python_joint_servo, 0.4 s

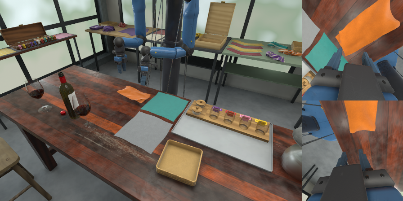R joints -10 -10 118 0 -107 -80, 367 -166 131, 2 1 -100, 100 0 2, 38. L joints -37 -10 111 -13 -89 -11, 380 52 101, 30 6 -95, -69 -67 -26, 64. Torso joints 791. Base. Camera 1207 756 724, -64 -49 -59, -60 80 -1
right.servo_j([-0.171, -0.175, 2.059, 0.003, -1.866, -1.403])
right.gripper.move(0.038)
left.servo_j([-0.648, -0.174, 1.933, -0.228, -1.552, -0.192])
left.gripper.move(0.064)
torso.move(0.791)
base.move(0.000, 0.000, 0.000)

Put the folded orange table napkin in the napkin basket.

right.servo_j([-0.164, -0.161, 2.049, 0.002, -1.888, -1.410])
left.servo_j([-0.616, -0.077, 1.857, -0.174, -1.643, 0.015])
left.gripper.move(0.073)
